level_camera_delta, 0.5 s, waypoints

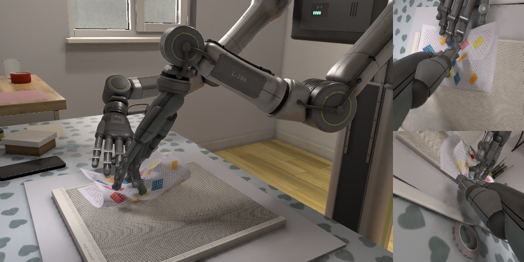R -189 383 814, -8 96 -27, 30 -23 -93, 35, tips 66 124 89, 32 171 115, 5 183 120, -21 172 116, -47 143 105. L -28 291 641, 44 88 -19, 88 -46 -11, 11, tips 67 -123 89, 31 -167 120, 4 -137 147, -21 -172 116, -47 -146 101. Camera 1106, 1 30 95, 100 -3 0

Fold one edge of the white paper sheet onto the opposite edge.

R498505498501500500499t500501499i500499501m500500501r500500500l500503496 L501501500500500499501t500500500i501497495m501500500r499500500
